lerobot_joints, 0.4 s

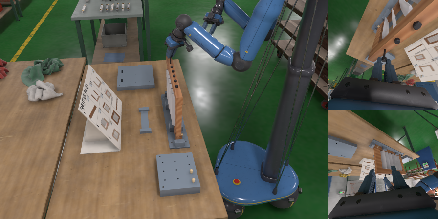R joints 21 -7 127 51 -111 -67, 403 -163 341, 25 69 -68, -94 34 0, 45. L joints -3 8 117 15 -100 -27, 532 134 328, 38 -27 -88, 59 81 1, 12. Torso joints 845. Base. Camera 121 1463 982, 26 -77 -59, -95 -31 -2
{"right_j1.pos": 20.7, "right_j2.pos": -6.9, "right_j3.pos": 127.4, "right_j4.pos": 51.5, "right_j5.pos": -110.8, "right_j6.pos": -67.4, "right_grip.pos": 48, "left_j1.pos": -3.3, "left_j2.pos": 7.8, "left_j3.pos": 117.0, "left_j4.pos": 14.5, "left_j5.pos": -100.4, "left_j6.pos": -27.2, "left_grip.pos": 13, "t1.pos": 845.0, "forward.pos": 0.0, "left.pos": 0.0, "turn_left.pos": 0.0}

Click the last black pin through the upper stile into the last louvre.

{"right_j1.pos": 20.6, "right_j2.pos": -6.8, "right_j3.pos": 127.3, "right_j4.pos": 51.4, "right_j5.pos": -110.7, "right_j6.pos": -67.3, "right_grip.pos": 48, "left_j1.pos": -3.4, "left_j2.pos": 7.0, "left_j3.pos": 115.8, "left_j4.pos": 14.4, "left_j5.pos": -98.5, "left_j6.pos": -27.6, "left_grip.pos": 0, "t1.pos": 844.9, "forward.pos": 0.1, "left.pos": 0.0, "turn_left.pos": 0.0}
